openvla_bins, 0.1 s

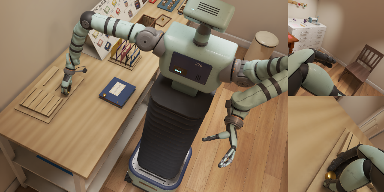R -447 -26 1657, -11 64 76, -41 67 -62, 14, tips 13 25 105, 21 52 105, 5 51 106. L 233 188 957, -86 51 2, -45 -77 46, 81, tips 13 10 103, 18 -89 104, 3 -89 105. Base. Camera 1322, 11 -63 -76

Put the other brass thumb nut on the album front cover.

128 128 128 128 128 128 0 128 126 128 128 128 128 128 130 128 128 128 128 128 128 128 255 128 128 128 128 128 128 128 128 128 128 128 128
